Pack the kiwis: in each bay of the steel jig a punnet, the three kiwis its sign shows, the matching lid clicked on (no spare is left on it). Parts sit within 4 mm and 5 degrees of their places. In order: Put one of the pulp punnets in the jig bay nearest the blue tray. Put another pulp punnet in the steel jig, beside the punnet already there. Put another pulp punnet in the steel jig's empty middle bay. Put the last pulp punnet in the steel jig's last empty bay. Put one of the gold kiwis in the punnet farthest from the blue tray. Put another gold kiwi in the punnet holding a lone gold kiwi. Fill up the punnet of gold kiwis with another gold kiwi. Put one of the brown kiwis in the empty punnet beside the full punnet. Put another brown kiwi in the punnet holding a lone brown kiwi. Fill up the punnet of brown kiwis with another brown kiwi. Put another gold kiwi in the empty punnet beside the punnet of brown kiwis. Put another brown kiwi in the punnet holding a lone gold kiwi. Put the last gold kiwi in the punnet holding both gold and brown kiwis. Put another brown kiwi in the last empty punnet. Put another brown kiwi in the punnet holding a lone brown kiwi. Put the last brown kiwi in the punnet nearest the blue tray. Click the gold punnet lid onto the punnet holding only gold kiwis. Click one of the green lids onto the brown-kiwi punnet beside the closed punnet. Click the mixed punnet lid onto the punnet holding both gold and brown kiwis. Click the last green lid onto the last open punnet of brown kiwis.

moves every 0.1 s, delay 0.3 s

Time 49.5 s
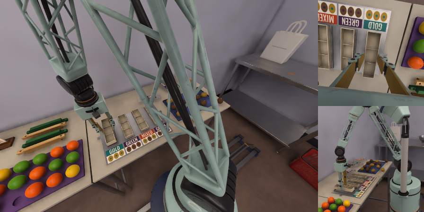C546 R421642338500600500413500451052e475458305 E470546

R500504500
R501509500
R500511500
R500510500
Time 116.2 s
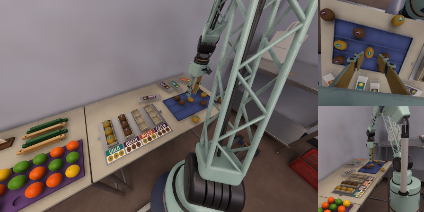C546 R567633414498600499417497445057e555457340 E470546

hold
hold
R500506500
R499514500500498500500
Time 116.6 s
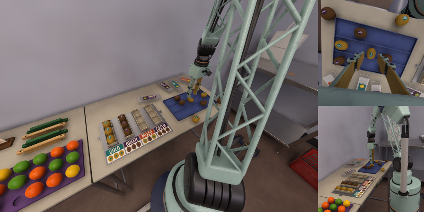C546 R568635414499600500417499445057e555458342 E470546

R499520500
R500521499
R500517499
R500511500
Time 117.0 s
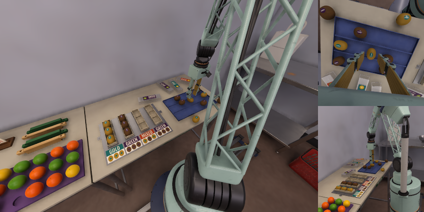C546 R568638414499600500417500444057e555459344 E470546

R500505500
hold
hold
R500499500500500500482
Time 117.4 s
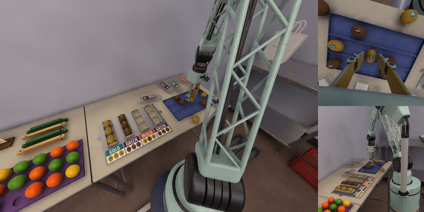C546 R568645414499600500418500443057e557463350 E470546

hold
hold
hold
hold
